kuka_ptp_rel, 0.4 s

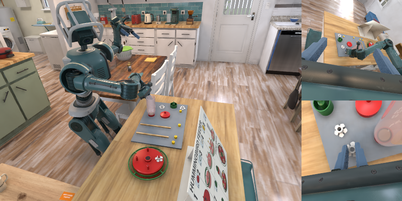R joints 86 16 -105 113 -129 91 117, 440 -36 48, 52 -14 -84, -27 -96 -1, 17. L joints 26 78 43 137 -63 79 43, 294 244 439, 71 -59 -38, -49 -80 34, 110. Torso joints 403. Base. Camera 542 -1076 718, -9 84 -53, 100 8 -4

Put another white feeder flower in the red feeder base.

R: PTP_REL {A1 7.98, A2 1.67, A3 6.72, A4 -3.12, A5 9.47, A6 1.71, A7 -8.31}
R: GRIP(0.5)
L: PTP_REL {A1 -0.18, A2 -0.51, A3 0.00, A4 0.33, A5 -0.35, A6 0.17, A7 0.02}
SET_torso({t1 2.2})
